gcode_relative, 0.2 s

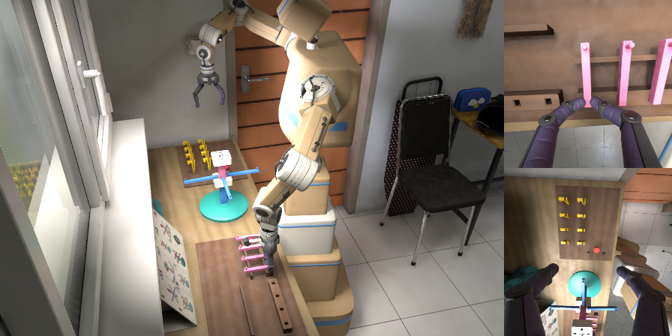R 407 -237 350, 0 0 -100, -98 -20 0, 90, tips 0 -53 146, 0 53 147. L 197 444 50, 0 0 -100, 16 -99 1, 5, tips 0 11 145, 0 -11 147. Base. Camera 292 1483 1177, -3 -82 -57, -100 4 -1

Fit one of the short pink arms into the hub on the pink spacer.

T1 G91 G1 X0.0 Y0.0 Z0.0 A0.0 B0.0 C0.0 S89.5
T2 G91 G1 X0.0 Y0.0 Z0.0 A0.0 B0.0 C0.0 S0.0
T2 M100 (thumb) 0.0 -2.2 -1.7
T2 M100 (index) 0.0 2.2 -3.1
